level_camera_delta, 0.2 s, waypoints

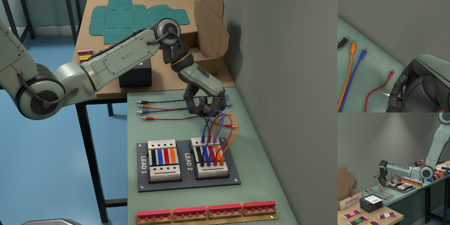R 105 600 708, -5 97 -24, 98 -1 -21, 0, tips 23 45 129, 25 66 131, 8 52 81, -13 50 73. Base. Camera 633, 0 64 77, 100 -1 0

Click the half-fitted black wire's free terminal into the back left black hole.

R500488500500500501500t500503498i500497499m500500500r500500500 B500500500
